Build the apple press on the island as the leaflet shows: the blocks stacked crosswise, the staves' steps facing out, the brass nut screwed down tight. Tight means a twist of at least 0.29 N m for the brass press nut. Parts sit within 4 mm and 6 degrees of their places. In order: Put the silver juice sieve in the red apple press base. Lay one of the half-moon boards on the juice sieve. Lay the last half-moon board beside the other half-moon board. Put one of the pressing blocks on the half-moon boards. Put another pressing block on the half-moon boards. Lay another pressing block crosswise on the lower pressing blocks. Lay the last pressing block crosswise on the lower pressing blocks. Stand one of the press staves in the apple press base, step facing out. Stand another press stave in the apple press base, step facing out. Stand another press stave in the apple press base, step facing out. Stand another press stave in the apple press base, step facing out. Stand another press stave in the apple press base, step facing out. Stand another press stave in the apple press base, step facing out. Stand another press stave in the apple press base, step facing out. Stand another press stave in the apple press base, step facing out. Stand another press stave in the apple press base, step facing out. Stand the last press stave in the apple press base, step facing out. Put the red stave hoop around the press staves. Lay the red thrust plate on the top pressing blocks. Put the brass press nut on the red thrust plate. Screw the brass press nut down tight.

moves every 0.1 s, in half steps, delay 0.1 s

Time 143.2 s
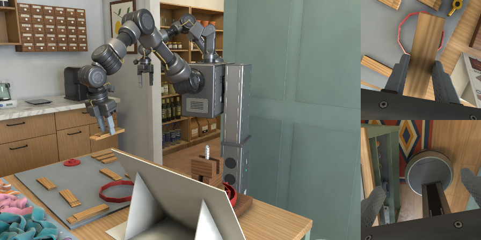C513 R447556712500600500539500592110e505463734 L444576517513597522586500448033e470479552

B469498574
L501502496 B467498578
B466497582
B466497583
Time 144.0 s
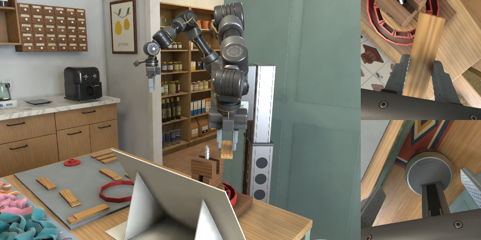C513 R463556658500600500497500600110e504463707 L543576480502597526599500490033e544476527

B472498566
B474498560
B477498553
B481499545
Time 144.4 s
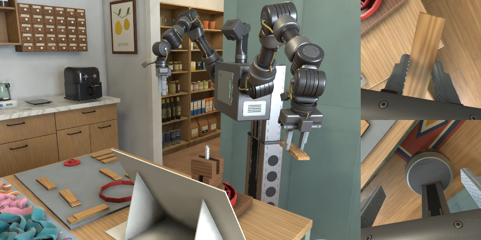C513 R478556636500600500476500597110e508464693 L592577478497596526599501510033e583476524

L493498504 B485499534
R492504502 L490502500 B489499525
B493499517
R494504499 L491504498
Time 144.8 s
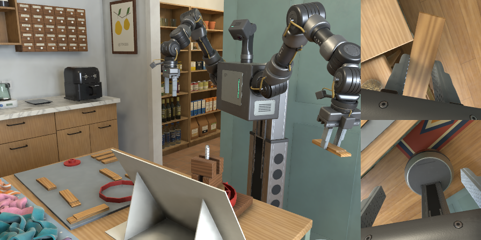C513 R488556627500600500466500594110e511464686 L618576482494597525598500521033e605476527

hold
hold
hold
hold
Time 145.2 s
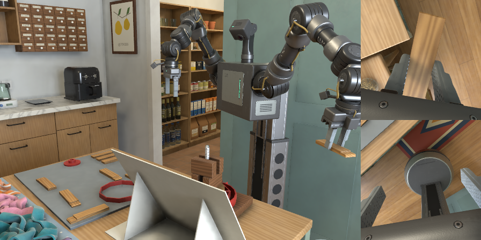C513 R488556626500600500465500594110e512463686 L620576483494597525598500522033e607476527

B500500500
L496504501500502502500
L490504502499504504500
L483506506495506507500
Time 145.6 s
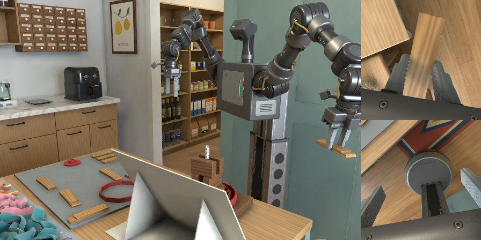C513 R489556626500600500465500594110e512463686 L620576483494597525598501522033e607476527

L479508508492510512500
L472510514491514516500
L466512515490516520500
L461516518486520523500
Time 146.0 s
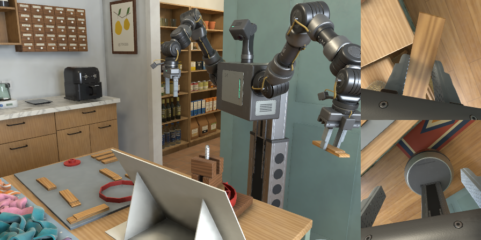C513 R488556626500600500465500594110e512463686 L617577484488597522598509515033e608475529

L457518519483522526500
L453518522481524526500
L451516522481524526500
L453516522481524526500
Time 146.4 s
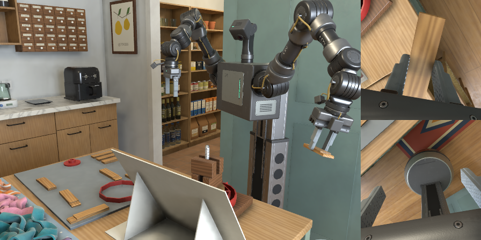C513 R489556626500600500465500594110e512463686 L609581488475596514597526499033e612473531

L453516522479524527500
L453518522478524525500
L453516522476522523500e526500505
L453516522476522523500e527504503
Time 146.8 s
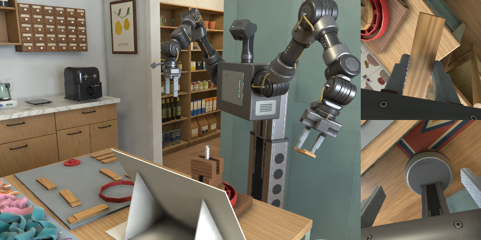C513 R489556626500600500465500594110e512463686 L599584493458591505588542476033e617472533

L453516522474522524500e531508502
L453516522474522524500e536512499
L453516522474520524500
L455516521474520522500
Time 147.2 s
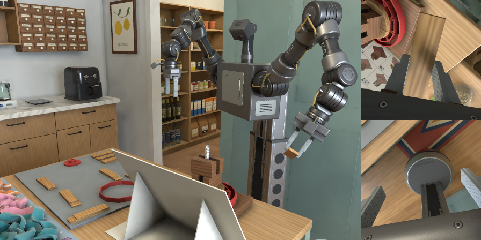C513 R488556626500600500465500594110e512464686 L591586497446584498577548458033e621474532

L454516524472520522500
L454514524469518520500
L453514522469516520500
L455514521469516518500
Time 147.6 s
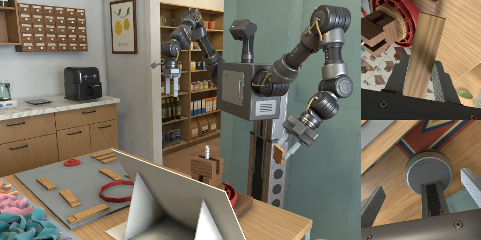C513 R489556626500600500465500594110e512463686 L583589501434574491563548439033e627479529

L455516521469516518500
L456516523467516519500
L456514523467516519500
L456514523467514519500
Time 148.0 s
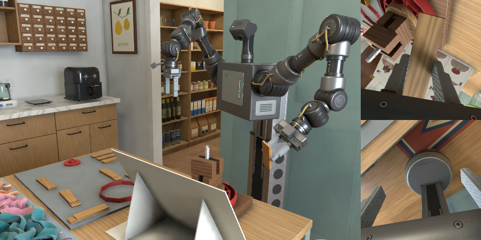C513 R489556626500600500465500594110e511463686 L573592506422561483548539421033e637491523

L455514521467512517500
L453514522465512517500
L454514524465510517500
L455516521464510515500
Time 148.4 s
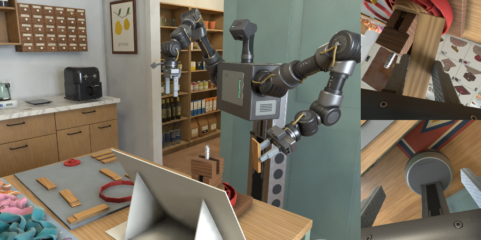C513 R489556626500600500465500594110e511463686 L566594510415548478538526411033e641502519

L455516519466508515500
L454518515470506514500
L453522511476504511500
L456524505481504508500
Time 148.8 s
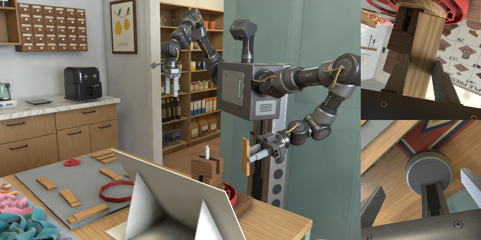C513 R489556626500600500465500594110e511463686 L558596514410533474531509405033e642521513

L459524500487502505500
L465522499493502504500
L471520496
L481516496
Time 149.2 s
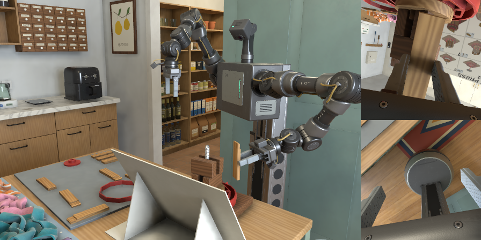C513 R489556626500600500465500594110e512463686 L549601515408526472529500404033e639535509

L487512496
hold
hold
hold
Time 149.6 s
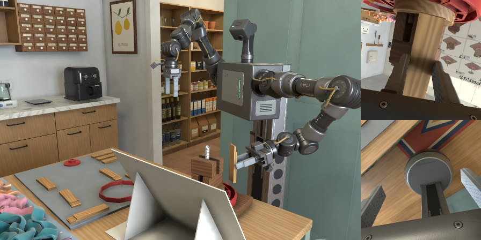C513 R489556626500600500465500594110e512463686 L547603514408526472529500404033e638537509

hold
hold
L496502501
L495502503
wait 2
L496502499
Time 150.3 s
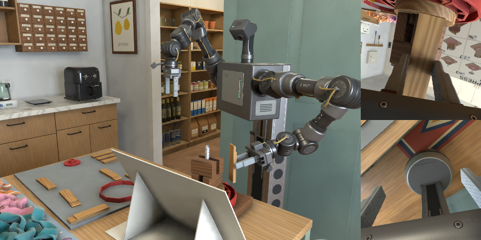C513 R489556626500600500465500594110e512463686 L547603515408526472529500404033e638537509

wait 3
L494504499
L491506498
L489508498498500500500
L487510498
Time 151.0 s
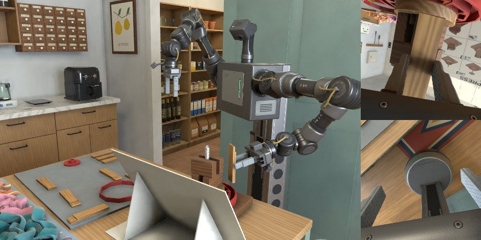C513 R489556626500600500465500594110e512463686 L546603514408526472529500404033e638538509

L487510498
L487510496
L487510496
L487510498
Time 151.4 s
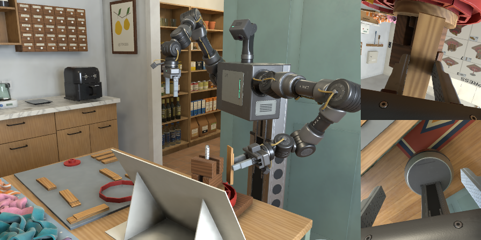C513 R489556626500600500465500594110e512463686 L545604514408526472529500404033e637540508

L487510498
L487510498
L487510498
L487512498
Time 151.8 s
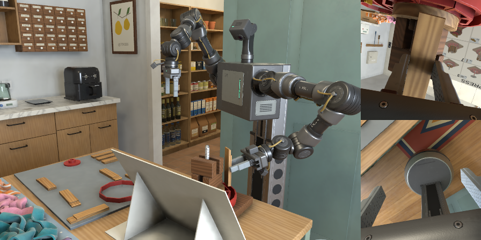C513 R489556626500600500465500594110e512463686 L542606514408526472529500404033e636543508

L489512498500498500500
L491512498
L493512497
L496514499
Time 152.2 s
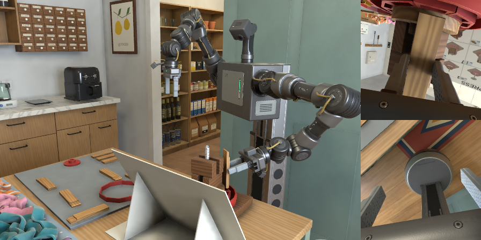C513 R489556626500600500465500594110e512463686 L541608514408526471530500404033e635545507

L496516501
L498516500
L498516498
L498516498
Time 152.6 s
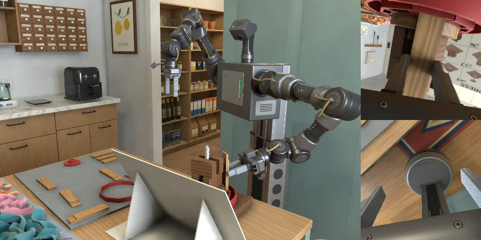C513 R489556626500600500465500594110e512463686 L541610514408526471530500404033e634547507

L498516498
L498514498
L498514498
L498514498
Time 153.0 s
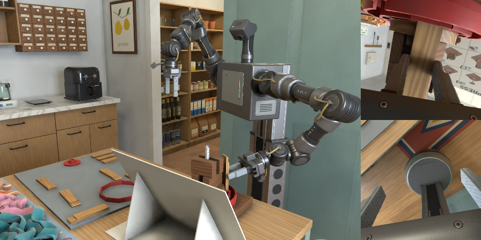C513 R489556626500600500465500594110e512463686 L541613514408526471530500404033e633549507

L498516498
L498514498
L498510498
L498506498
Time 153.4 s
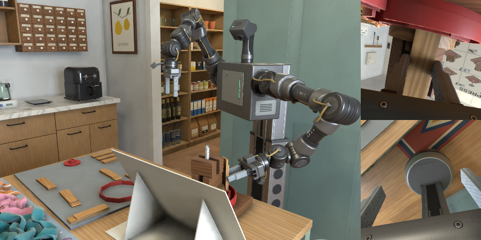C513 R489556626500600500465500594110e512463686 L541615514408526471530500404033e632551507

hold
hold
L498506498500500498510
L498506498500500498506
hold
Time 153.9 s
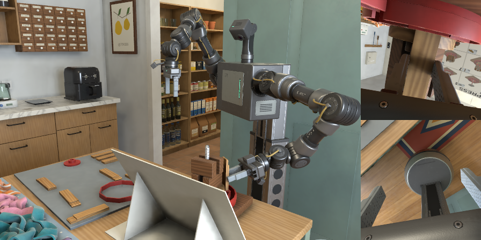C513 R489556626500600500465500594110e512463686 L541615514408526471530500404036e632551507

hold
hold
L496502501
hold
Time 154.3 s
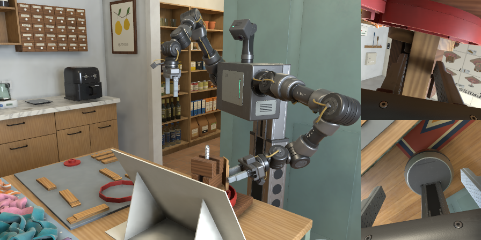C513 R489556626500600500465500594110e512464686 L541615513408526471530500404039e632551507

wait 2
L500502500
L502500502
L509496502
L511494504
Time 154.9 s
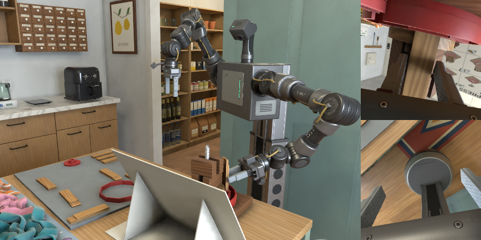C513 R489556626500600500465500594110e512463686 L541615514408526471530499404039e632551507

L515488505
L520482506
L520468508500502500500
L514456509
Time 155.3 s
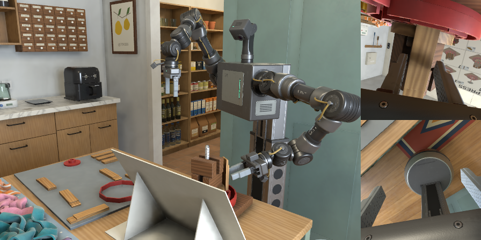C513 R489556626500600500465500594110e512463686 L544612515408526471530500404039e634548507

L506440511500504502500
L498428511500506500500
L483420516502510500500
L467416521502514500504
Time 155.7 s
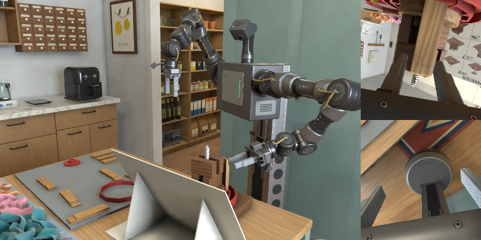C513 R489556626500600500465500594110e512464686 L547601517407526473527500404039e638537509

L451424530502520502500
L438438537502524500500
L423458544502530498500
L412474550502534498500
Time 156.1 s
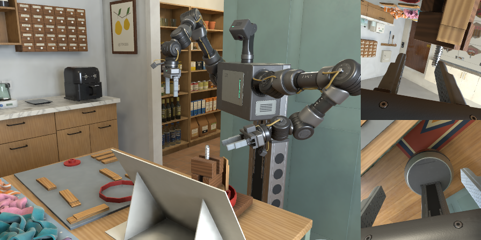C513 R489556626500600500465500594110e512463686 L537585524404526487514501401043e640524511

L405490556502538498500
L400502561501540496500
L398512561501540494500
L398518559498540492500
